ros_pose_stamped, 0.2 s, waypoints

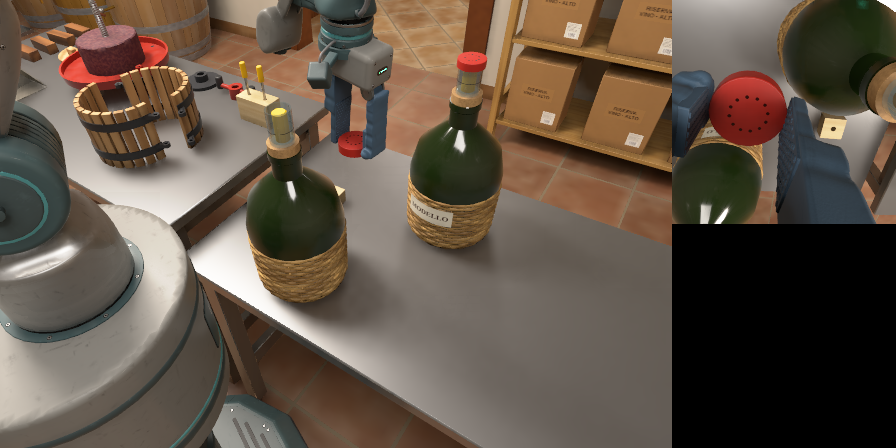R 437 -7 369, -2 10 -99, -25 96 11, 47. Camera 140 -505 745, 35 63 -69, 85 -53 -6
pose: {position: {x: 0.4373, y: -0.0075, z: 0.3687}, orientation: {x: 0.125, y: -0.991, z: -0.052, w: 0.005}}
gripper: {position: 0.0472}

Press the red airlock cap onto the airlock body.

pose: {position: {x: 0.4211, y: 0.0280, z: 0.4056}, orientation: {x: 0.105, y: -0.993, z: -0.054, w: 0.010}}
gripper: {position: 0.0374}
